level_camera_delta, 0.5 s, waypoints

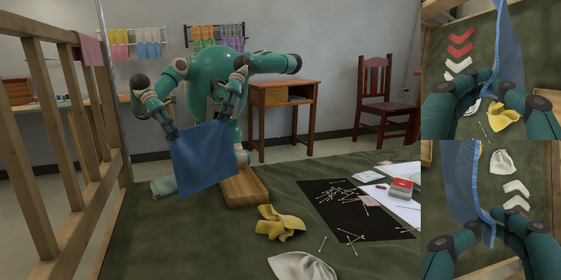R -144 238 771, 49 74 -46, 18 -60 -78, 0, tips 0 -9 147, 12 7 148, -12 6 148. L 31 201 834, -39 74 -54, -17 52 84, 0, tips 0 6 146, 12 -6 147, -12 -8 148. Base. Camera 597, -2 32 95, 100 6 0

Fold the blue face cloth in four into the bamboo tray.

R458480474488503516500t500513494i500489495m500490496 L462510488506460509500t500489495i500508496m500511495
